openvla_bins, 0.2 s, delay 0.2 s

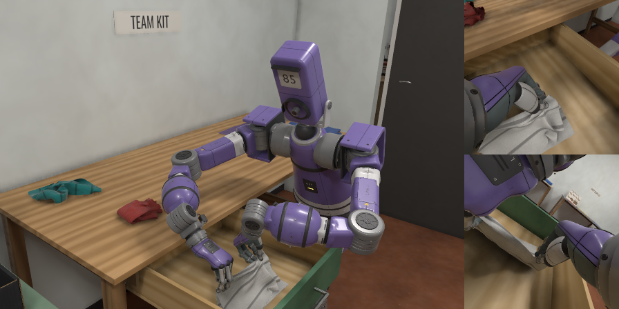R -22 368 1146, 15 96 22, 79 2 -61, 0, tips 13 39 125, 22 48 125, 5 50 126, -13 47 122. L 81 322 1278, 41 83 38, 69 -1 -72, 0, tips 16 -38 124, 21 -50 126, 4 -49 126, -13 -47 121. Base. Camera 1491, 3 -94 -35

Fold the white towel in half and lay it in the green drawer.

121 136 136 132 125 131 2 128 128 128 128 128 128 128 128 128 128 128 128 121 136 136 122 130 126 0 128 128 128 128 128 128 128 128 128 128 128 128 128 128 128
